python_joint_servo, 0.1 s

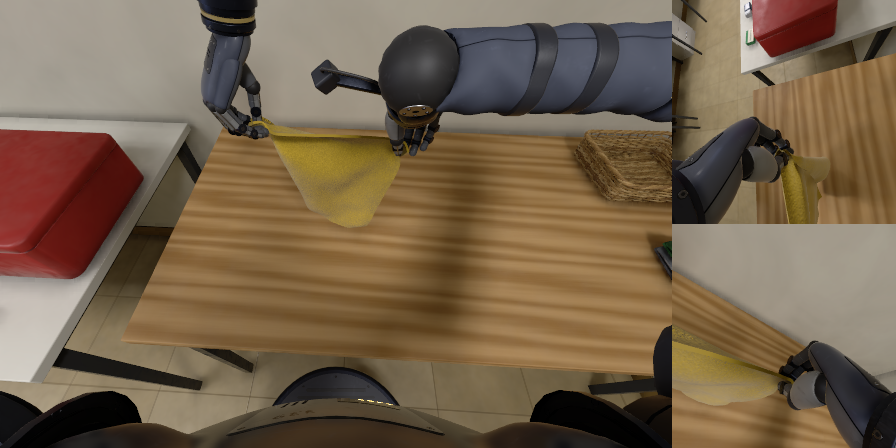R joints 106 33 -93 120 64 -100 101, 501 -108 270, 7 -7 -100, 95 -31 9, 0, tips 13 46 121, 21 56 126, 3 54 125, -12 49 122, -27 51 109. L joints 136 22 -128 92 130 -87 165, 515 122 319, 19 -41 -89, 37 -81 45, 0, tips 15 -54 119, 24 -59 126, 3 -56 124, -13 -51 122, -27 -54 109. Torso joints 682. Base. Head 0 55. Camera 123 0 583, 57 0 -82, 0 -100 0
right.servo_j([1.855, 0.567, -1.631, 2.098, 1.121, -1.749, 1.768])
right.gripper.move(0.000)
right.move_thumb(0.013, 0.046, 0.121)
right.move_index(0.021, 0.056, 0.126)
right.move_middle(0.003, 0.054, 0.125)
right.move_ring(-0.012, 0.049, 0.122)
right.move_little(-0.027, 0.051, 0.109)
left.servo_j([2.372, 0.386, -2.226, 1.602, 2.265, -1.510, 2.885])
left.gripper.move(0.000)
left.move_thumb(0.015, -0.054, 0.119)
left.move_index(0.024, -0.059, 0.126)
left.move_middle(0.003, -0.056, 0.124)
left.move_ring(-0.013, -0.051, 0.122)
left.move_little(-0.027, -0.054, 0.109)
torso.move(0.682)
base.move(0.000, 0.000, 0.000)
head.move(-0.002, 0.960)

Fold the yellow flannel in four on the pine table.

right.servo_j([1.896, 0.560, -1.613, 2.046, 1.182, -1.762, 1.622])
right.move_thumb(0.020, 0.076, 0.102)
right.move_index(0.020, 0.032, 0.115)
right.move_middle(0.005, 0.044, 0.120)
left.servo_j([2.370, 0.433, -2.225, 1.663, 2.245, -1.462, 2.879])
left.move_thumb(0.021, -0.077, 0.103)
left.move_index(0.019, -0.034, 0.115)
left.move_middle(0.005, -0.047, 0.120)
base.move(0.000, 0.000, -0.001)
head.move(-0.002, 0.957)
